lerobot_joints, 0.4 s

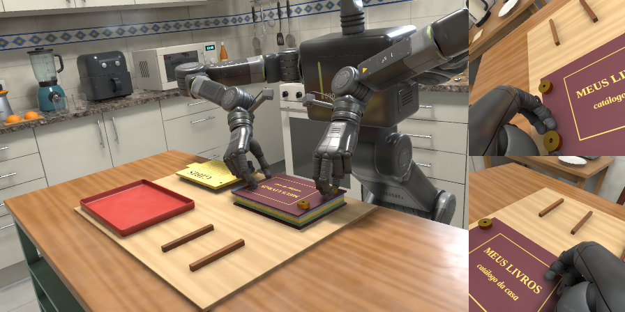R joints 95 42 -101 123 -129 46 -89, 429 -4 56, -13 46 -88, 96 27 0, 33, tips 15 14 124, 15 80 125, 6 44 74, -10 40 67, -22 39 60. L joints 123 44 -126 140 55 -76 112, 388 171 60, -1 1 -100, -98 -19 1, 28, tips 15 -25 124, 24 -68 125, 6 -69 125, -10 -43 56, -22 -42 51. Torso joints 241. Base. Camera 1057 673 395, -61 -74 -29, -75 66 -12
{"right_j1.pos": 94.7, "right_j2.pos": 41.6, "right_j3.pos": -100.8, "right_j4.pos": 122.5, "right_j5.pos": -129.2, "right_j6.pos": 45.8, "right_j7.pos": -89.0, "right_grip.pos": 35, "right_thumb_x.pos": 15.1, "right_thumb_y.pos": 13.9, "right_thumb_z.pos": 124.5, "right_index_x.pos": 15.1, "right_index_y.pos": 80.1, "right_index_z.pos": 125.3, "right_middle_x.pos": 6.3, "right_middle_y.pos": 43.9, "right_middle_z.pos": 74.3, "right_ring_x.pos": -10.1, "right_ring_y.pos": 40.2, "right_ring_z.pos": 66.6, "right_little_x.pos": -21.6, "right_little_y.pos": 39.4, "right_little_z.pos": 59.9, "left_j1.pos": 122.9, "left_j2.pos": 44.1, "left_j3.pos": -125.6, "left_j4.pos": 139.6, "left_j5.pos": 54.7, "left_j6.pos": -76.4, "left_j7.pos": 112.3, "left_grip.pos": 29, "left_thumb_x.pos": 14.8, "left_thumb_y.pos": -25.3, "left_thumb_z.pos": 124.2, "left_index_x.pos": 23.9, "left_index_y.pos": -67.8, "left_index_z.pos": 124.9, "left_middle_x.pos": 6.4, "left_middle_y.pos": -68.8, "left_middle_z.pos": 124.5, "left_ring_x.pos": -10.1, "left_ring_y.pos": -43.3, "left_ring_z.pos": 55.8, "left_little_x.pos": -22.1, "left_little_y.pos": -42.2, "left_little_z.pos": 50.7, "t1.pos": 240.9, "forward.pos": 0.0, "left.pos": 0.0, "turn_left.pos": 0.0}

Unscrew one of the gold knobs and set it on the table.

{"right_j1.pos": 94.1, "right_j2.pos": 41.7, "right_j3.pos": -101.0, "right_j4.pos": 122.6, "right_j5.pos": -130.6, "right_j6.pos": 45.8, "right_j7.pos": -88.5, "right_grip.pos": 34, "right_thumb_x.pos": 10.2, "right_thumb_y.pos": 14.2, "right_thumb_z.pos": 124.2, "right_index_x.pos": 15.0, "right_index_y.pos": 80.1, "right_index_z.pos": 125.3, "right_middle_x.pos": 6.3, "right_middle_y.pos": 43.8, "right_middle_z.pos": 74.7, "right_ring_x.pos": -10.1, "right_ring_y.pos": 40.2, "right_ring_z.pos": 66.7, "right_little_x.pos": -21.3, "right_little_y.pos": 39.5, "right_little_z.pos": 60.1, "left_j1.pos": 129.7, "left_j2.pos": 58.9, "left_j3.pos": -134.8, "left_j4.pos": 136.1, "left_j5.pos": 59.1, "left_j6.pos": -42.4, "left_j7.pos": 57.3, "left_grip.pos": 32, "left_thumb_x.pos": 14.8, "left_thumb_y.pos": -24.0, "left_thumb_z.pos": 124.2, "left_index_x.pos": 23.8, "left_index_y.pos": -69.1, "left_index_z.pos": 124.9, "left_middle_x.pos": 6.4, "left_middle_y.pos": -69.9, "left_middle_z.pos": 125.1, "left_ring_x.pos": -10.0, "left_ring_y.pos": -41.4, "left_ring_z.pos": 62.0, "left_little_x.pos": -21.3, "left_little_y.pos": -39.7, "left_little_z.pos": 56.9, "t1.pos": 240.2, "forward.pos": 0.0, "left.pos": -0.1, "turn_left.pos": 0.0}
